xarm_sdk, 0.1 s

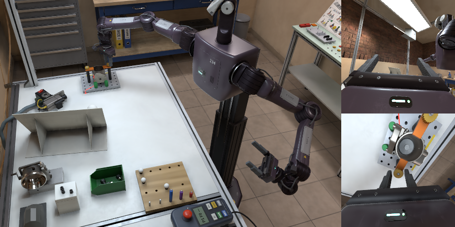R 321 -738 150, -1 0 -100, 22 -98 0, 35. L 250 443 319, 45 -69 57, -84 -55 0, 110. Base. Camera 1052 953 1282, -45 -61 -65, -82 57 3
right.set_servo_cartesian([320.7, -738.0, 150.2, 180.0, 0.3, 12.5])
right.set_gripper_position(273)
left.set_servo_cartesian([250.0, 443.0, 319.4, 0.1, -55.5, 123.0])
left.set_gripper_position(850)
base.move(0.0, 0.0, 0.0)

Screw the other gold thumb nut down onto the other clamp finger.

right.set_servo_cartesian([320.9, -738.4, 150.0, 180.0, 0.4, 12.1])
right.set_gripper_position(111)
left.set_servo_cartesian([249.8, 443.0, 319.4, 0.1, -55.5, 123.0])
base.move(0.1, 0.0, 0.0)
